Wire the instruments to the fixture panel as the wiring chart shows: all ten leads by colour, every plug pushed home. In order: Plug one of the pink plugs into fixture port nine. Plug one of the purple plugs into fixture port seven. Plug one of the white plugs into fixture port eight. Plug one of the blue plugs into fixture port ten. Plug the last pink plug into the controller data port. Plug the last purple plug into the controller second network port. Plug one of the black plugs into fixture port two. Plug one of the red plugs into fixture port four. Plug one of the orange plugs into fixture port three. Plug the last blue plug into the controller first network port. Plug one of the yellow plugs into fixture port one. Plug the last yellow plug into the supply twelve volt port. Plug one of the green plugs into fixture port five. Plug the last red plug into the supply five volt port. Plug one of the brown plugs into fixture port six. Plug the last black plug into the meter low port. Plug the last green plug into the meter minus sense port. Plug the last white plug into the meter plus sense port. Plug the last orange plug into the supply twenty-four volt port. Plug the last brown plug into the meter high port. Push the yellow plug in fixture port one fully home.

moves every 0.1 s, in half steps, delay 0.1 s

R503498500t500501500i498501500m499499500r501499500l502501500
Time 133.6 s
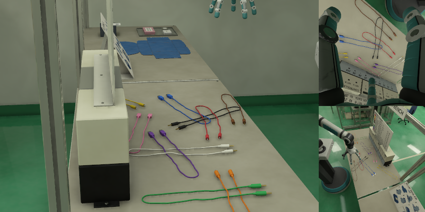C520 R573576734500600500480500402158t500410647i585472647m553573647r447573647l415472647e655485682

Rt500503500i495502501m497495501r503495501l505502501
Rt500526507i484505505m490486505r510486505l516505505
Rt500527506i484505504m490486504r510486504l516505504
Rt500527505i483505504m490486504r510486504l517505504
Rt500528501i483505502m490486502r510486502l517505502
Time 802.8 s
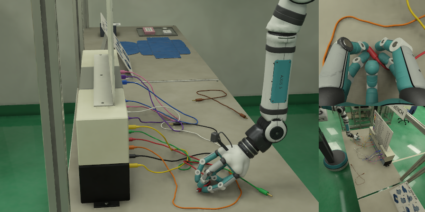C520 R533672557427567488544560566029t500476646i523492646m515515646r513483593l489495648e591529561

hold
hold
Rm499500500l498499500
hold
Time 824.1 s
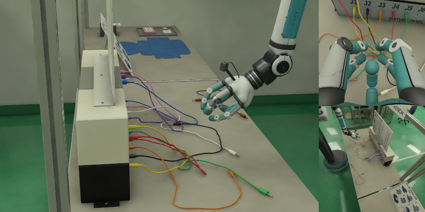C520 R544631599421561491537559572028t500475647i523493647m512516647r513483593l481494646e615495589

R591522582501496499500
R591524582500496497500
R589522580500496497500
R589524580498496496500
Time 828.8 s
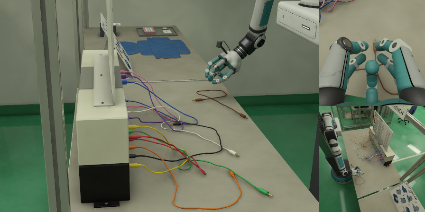C520 R557650749428566479535561571028t500475647i523493647m512516647r513483593l481494646e610521711

hold
hold
hold
hold
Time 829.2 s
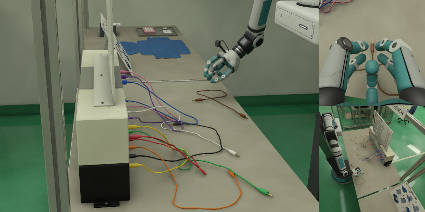C520 R556650750427566480535561571028t500475647i523493647m512516647r513483593l481494646e610521712

R500506500
R501514499
R501524499
R503534500
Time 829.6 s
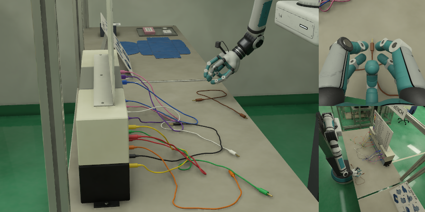C520 R556653750427566479535561571028t500475647i523493647m512516647r513483593l481494646e610524712

R504540501
R504538501
R503528500
R501518499
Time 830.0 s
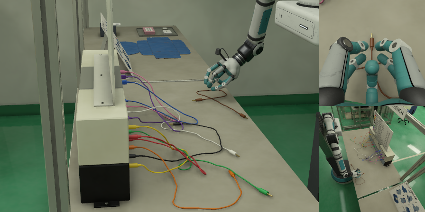C520 R557660751427566479535561571028t500475647i523493647m512516647r513483593l481494646e611531712

hold
hold
hold
hold
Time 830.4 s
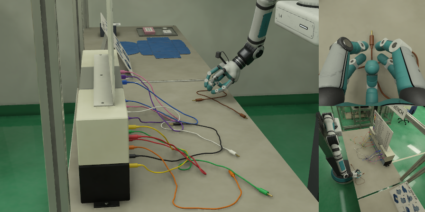C520 R557663751427566479535561571028t500475647i523493647m512516647r513483593l481494646e611534712

R493502496
R486504495
R474508492
R467512491
R463520490
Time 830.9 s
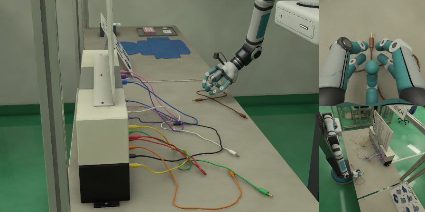C520 R554664750427566479535561571028t500475647i523493647m512516647r513483593l481494646e609535711

R466524490500498500500
R476524491
R486524495
R494520497
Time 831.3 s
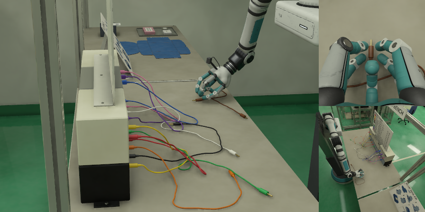C520 R547670748428566478534561571028t500475647i523493647m512516647r513483593l481494646e604543709

R499514499
R500510497
R500508497m500502501l499502501
R498506496m499505502l498504502
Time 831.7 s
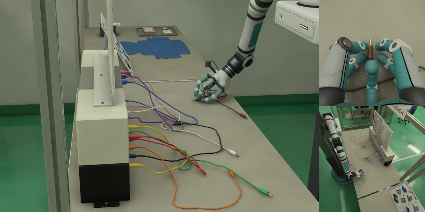C520 R547672748428566479534561572027t500475647i523493647m513514646r513483593l482491646e604545709

R498506496m498508502l496507502
Rm497511503l494509503
Rm496513503l492510502
Rm489499500l504510500
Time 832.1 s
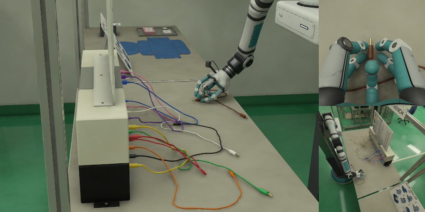C520 R547672748427565478534561571028t500475647i523493647m513515646r513483593l483492647e604545709

Rm488490492l513508492
Rm489491492l513509492
Rm494496495l506505495
Rm494501498l501507498
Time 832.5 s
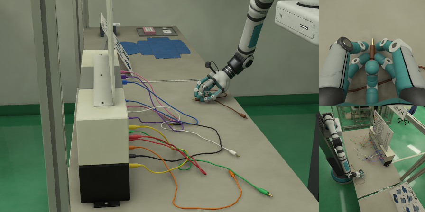C520 R546673748428565479534561571023t500475647i523493647m508509643r513483593l489495644e604546709

hold
Rl502508498
Rm495500499
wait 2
Rm493491495l512505493
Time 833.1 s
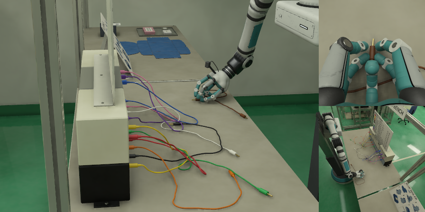C520 R546673748428566479534561572023t500475647i523493647m508510643r513483593l489496644e604545709

Rl512505492
hold
Rm492494495
Rl510507493
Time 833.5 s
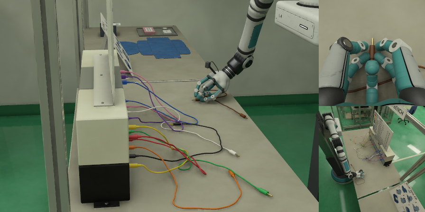C520 R546673748428566479534561571023t500475647i523493647m509508644r513483593l490494643e604546709

hold
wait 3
R500492497
R500484497
R500476497
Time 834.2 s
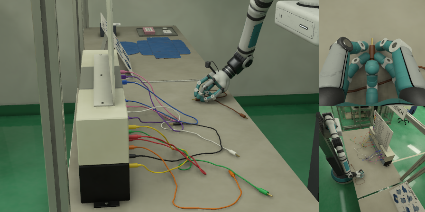C520 R546672748428566479534561572023t500475647i523493647m509508644r513483593l490495644e604545709

R501468499
R501462499
R500460500
R499468499
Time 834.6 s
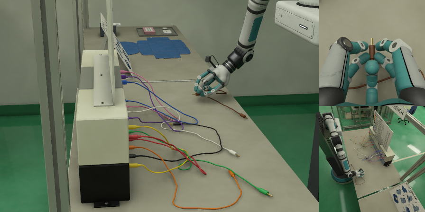C520 R546664748428566479534561572023t500475647i523493647m509508644r513483593l490495644e604536710

R500478497
hold
hold
hold
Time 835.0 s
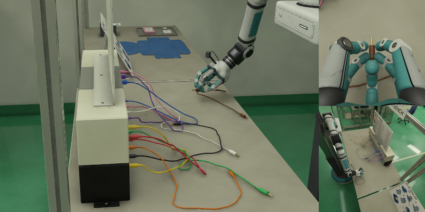C520 R546662748428566479534561572023t500475647i523493647m509508644r513483593l490495644e604533710

hold
R496490496
R490480493
R481468488500498500500
R474458481500496500500
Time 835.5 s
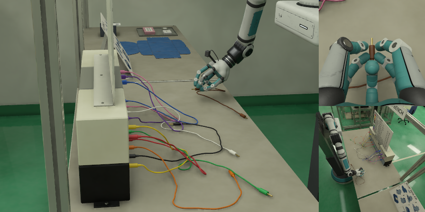C520 R545660748428566479534561571023t500475647i523493647m509508644r513483593l490495644e603531710

R462450473500496500500
R453448465500496500500
R446452455500494500500
R442460451499492501500
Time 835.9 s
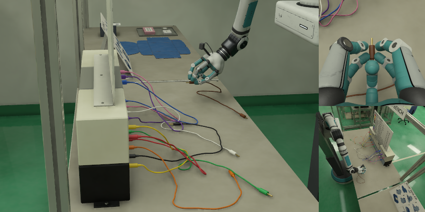C520 R536649741429566477532561573023t500475647i523493647m509508644r513483593l490495644e595517708

R444468451499494501500
R450474457500494500500
R463482466
R478488477
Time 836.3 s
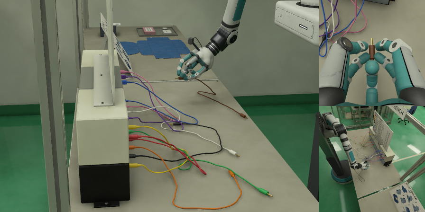C520 R526643732430566474529561574023t500475647i523493647m509508644r513483593l490495644e589512705

R491492489
hold
hold
hold
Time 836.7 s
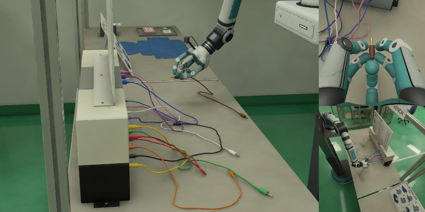C520 R522642729430566473529561574023t500475647i523493647m509508644r513483593l490495644e587510703

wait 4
B500504500
B500515500
R504496496 B500529499
B500543499
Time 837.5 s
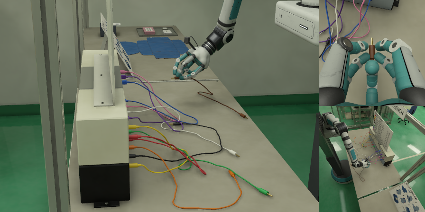C520 R523642728430566473529561574023t500475647i523493647m509508644r513483593l490495644e587510701

B500553499
B500557498
B500556498
B499550499
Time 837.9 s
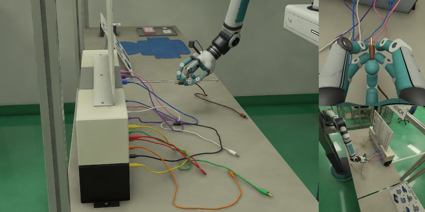C520 R527641702430566473529561574023t500475647i523493647m509508644r513483593l490495644e591510674

R500502503 B499539499
B500526499
hold
hold
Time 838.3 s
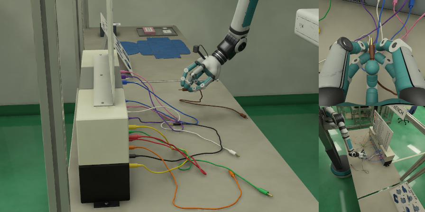C520 R529641687429566474529561574023t500475647i523493647m509508644r513483593l490495644e593510662

hold
hold
hold
hold
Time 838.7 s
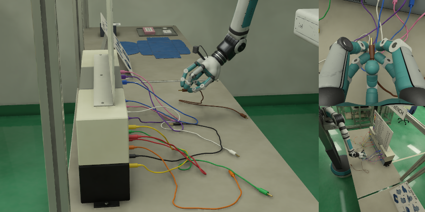C520 R528642689429566473529561574023t500475647i523493647m509508644r513483593l490495644e593510662

R497498486
R491500478500502500500
R482500461500504500500
R472498444500506500500
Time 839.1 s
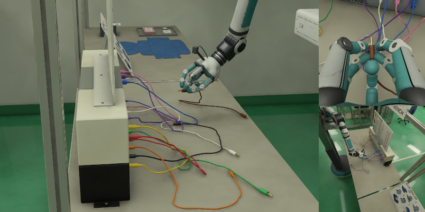C520 R527642686429566474530561573023t500475647i523493647m509508644r513483593l490495644e590509661

R463498428500508500500
R460500419501508501500
R456504418501508501500
R452506423500510500500
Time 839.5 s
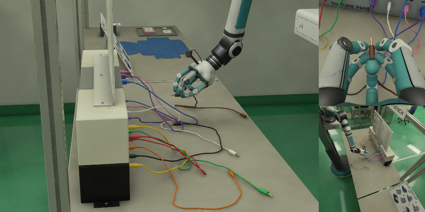C520 R520642672428566478533561572023t500475647i523493647m509508644r513483593l490495644e584505656

R445510430500510497500
R441514437501510499500
R434520444501510499500
R430524449500510497500
